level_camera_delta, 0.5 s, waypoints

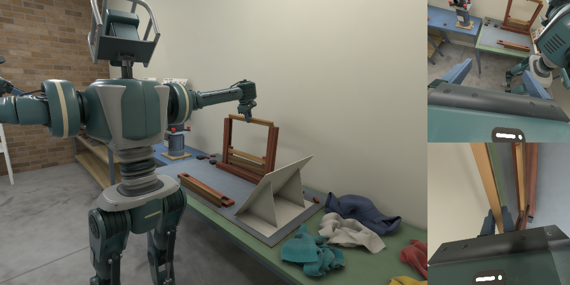R 232 231 1407, 31 90 31, -66 44 -61, 16. L -724 92 915, 66 51 55, 64 1 -77, 110. Base. Camera 620, 1 26 96, 100 -3 0

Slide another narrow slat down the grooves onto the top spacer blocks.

R496506500479500520484 L500501500 B500500500
